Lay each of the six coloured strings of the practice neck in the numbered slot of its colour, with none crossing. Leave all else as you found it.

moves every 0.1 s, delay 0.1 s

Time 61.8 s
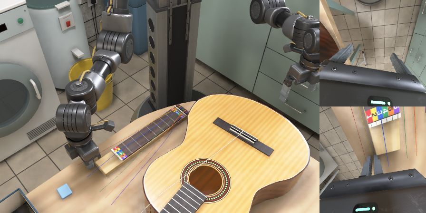C547 R447707380500600500564500423008e466653456 L615691440500600500591500542110e597655513

hold
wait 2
R500495500500501500500
R500488500
R500478498500501500500
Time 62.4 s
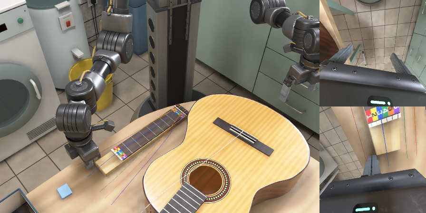C547 R447707380500600500564500423001e466653456 L615691440500600500591500542110e597655513

R502474495
R508478489500498500500
R512488485500494500500
R511500487500494500500
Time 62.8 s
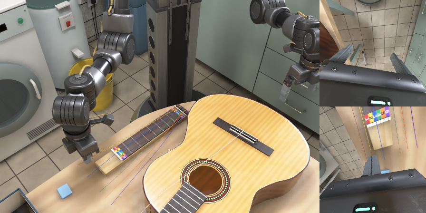C547 R449698378500600500564500423001e467652453 L615691440500600500591500542110e597655513

R506508492
R502510497500499500500
R500509500
R501507500
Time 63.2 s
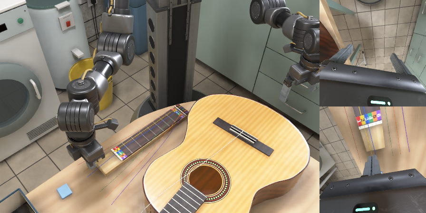C547 R452700375500600500568500426001e467651450 L615691439500600500591500542110e597655513

R501504499
R501501498
hold
hold
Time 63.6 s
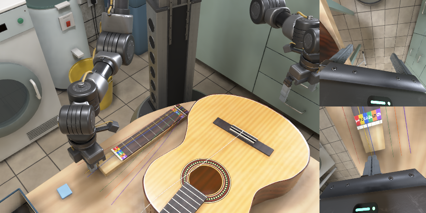C547 R452702374500600500568500426001e467651450 L615691439500600500591500542110e597655513

hold
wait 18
R499501501
R499501501500500500506
R499501501
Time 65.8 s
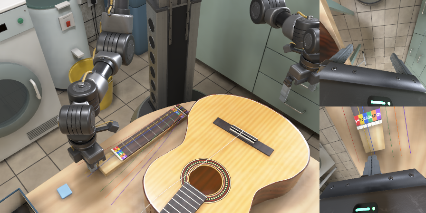C547 R452702374500600500568500426001e467651450 L615691440500600500591500542110e597655513

hold
hold
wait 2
R500494500
R499488502500500500505
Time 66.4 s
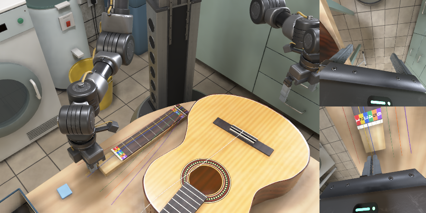C547 R452702375500600500568500426005e467651450 L615691440500600500591500542110e597655513

R496487507500502500500
R492493514500504500500
R488501521500506500500
R486506524500507500500
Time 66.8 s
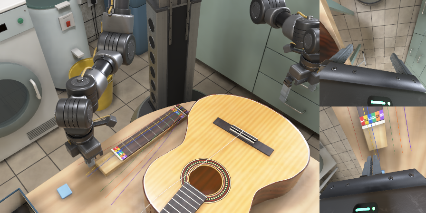C547 R450698377500600500566500425005e467652452 L615691439500600500591500542110e597655513

R488510520500506500500
R492510512500504500500
R497507505
R499503501
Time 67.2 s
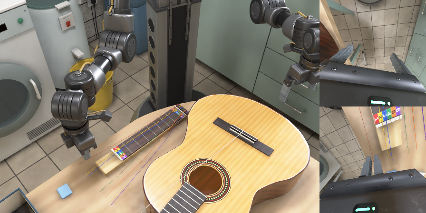C547 R445701385500600500560500420009e467655459 L615691440500600500591500542110e597655513

hold
hold
hold
R500505500
R500510500
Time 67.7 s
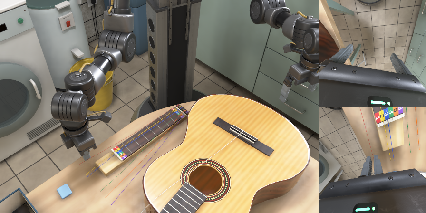C547 R445702385500600500559500420009e467655459 L615691440500600500591500542110e597655513

R500512500
R500510500500499500500
R500507500
R500505500
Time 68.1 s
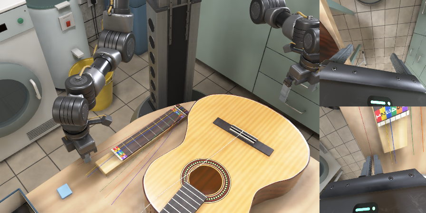C547 R445706385500600500560500420009e466655460 L615691440500600500591500542110e597655513

R500503500
hold
hold
R500502500500500500497
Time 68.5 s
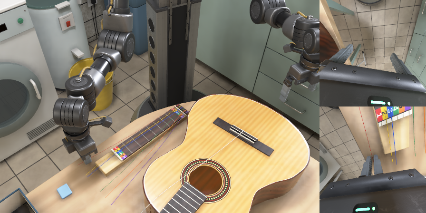C547 R445707385500600500560500420009e466655460 L615691440500600500591500542110e597655513

hold
hold
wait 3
R500495499
R500486499500501500500
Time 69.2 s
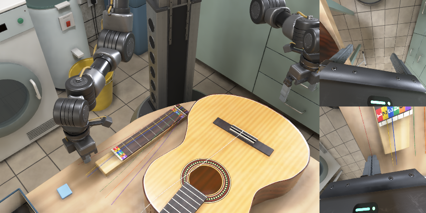C547 R445707385500600500560500420002e466655460 L615691440500600500591500542110e597655513

R501476495500500500500
R504472492500498500500
R510479485500494500500
R516490480500492500500
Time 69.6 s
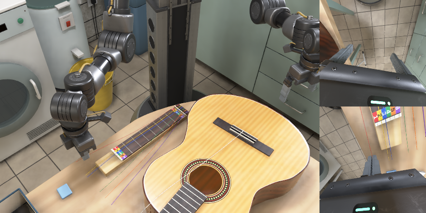C547 R445699383500600500561500420002e467654457 L615691440500600500591500542110e597655513

R513502483501493500500
R508508490500496500500
R502511497
R501509499
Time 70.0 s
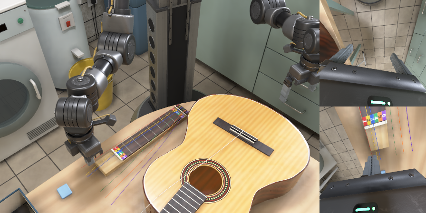C547 R450699377500600501567501426002e467652452 L615691439500600500591500542110e597655513

R501506499
R502504498
hold
hold
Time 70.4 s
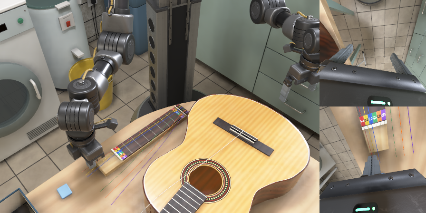C547 R451702376500600500568500426002e467652452 L615691440500600500591500542110e597655513

hold
hold
R500500500500499500500
hold
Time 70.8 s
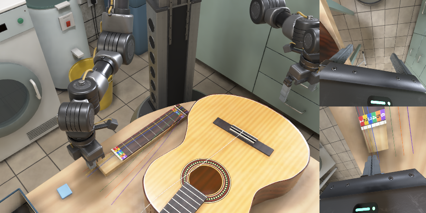C547 R451702376500600500568500426002e467652452 L615691440500600500591500542110e597655513

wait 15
R499500501
R499500501500500500506
hold
hold
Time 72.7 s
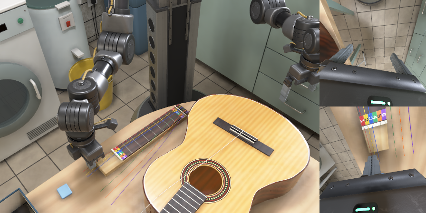C547 R451702377500600500568500427002e467652452 L615691440500600500591500542110e597655513

hold
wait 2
R500494501
R501489500500500500504
R505488495500499500500
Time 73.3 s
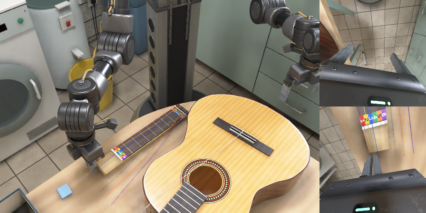C547 R451701377500600500568500427005e467652452 L615691440500600500591500542110e597655513

R510493490500498500500
R517497483500496500500
R523501479500495500500
R524505478500494500500
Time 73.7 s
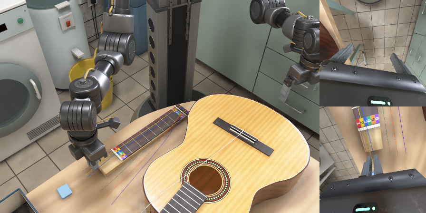C547 R454698373500600500570500429008e468650449 L615691440500600500591500542110e597655513

R520508481500495500500
R514509486
R509508491500499499500
hold
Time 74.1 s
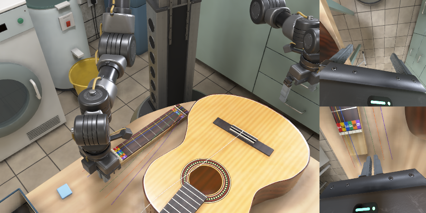C547 R463701365500600500575501433008e469646442 L615691439500600500591500542110e597655513

hold
hold
hold
R500505500
R500511500
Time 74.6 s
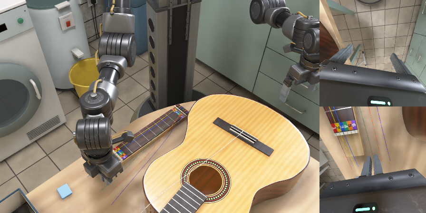C547 R464702364500600500575500434008e470646441 L615691440500600500591500542110e597655513

R500513500
R500510500
R500507500
R500505500
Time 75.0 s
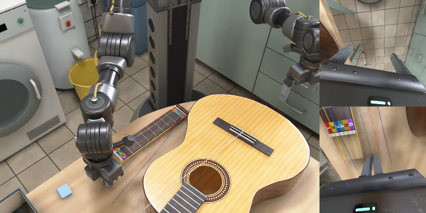C547 R464706364500600501575500434008e469646441 L615691439500600500591500542110e597655513

hold
R500502500500499500497
hold
R500502500500500500500
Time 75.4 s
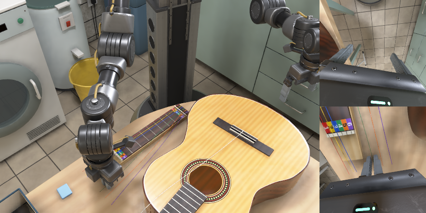C547 R464707364500600500575500434008e469646441 L615691440500600500591500542110e597655513

hold
hold
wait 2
R500502500500500500496
R500499500
